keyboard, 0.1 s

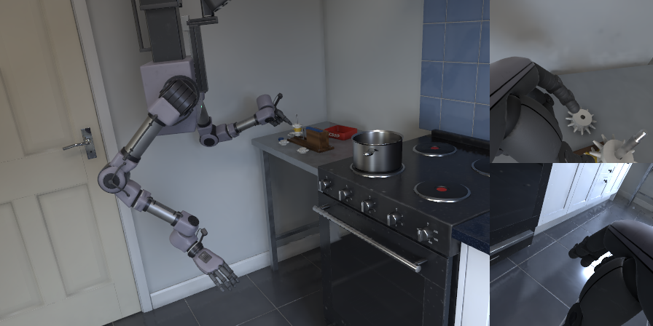R -164 879 1264, 31 95 10, 68 -15 -72, 96, tips 15 -12 123, 26 105 124, 5 106 125, -16 106 122, -40 102 103. L 167 524 2077, 70 70 16, 33 -12 -93, 31, tips 15 -14 125, 23 -77 125, 5 -44 74, -11 -40 66, -27 -38 59. Camera 1476, -3 33 94, 99 10 0

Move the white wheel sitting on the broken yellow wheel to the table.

L> d8 r1 s5 e1 x1
